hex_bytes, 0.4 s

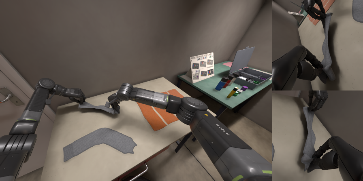R -146 485 412, -2 100 2, -77 -3 64, 0, tips 14 39 125, 22 50 125, 8 52 126, -13 47 122, -28 49 109. L -398 485 462, 1 98 18, -95 7 -31, 0, tips 13 -39 124, 22 -49 125, 6 -50 126, -12 -47 122, -28 -49 109. Base. Camera 713, 0 63 78, 100 0 0

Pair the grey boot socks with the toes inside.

8047EE7F2800800800FFF8008008008008008008008008008008008008008008008107F67EC800800800FF8800800800800800800800800800800800800800800800800800800
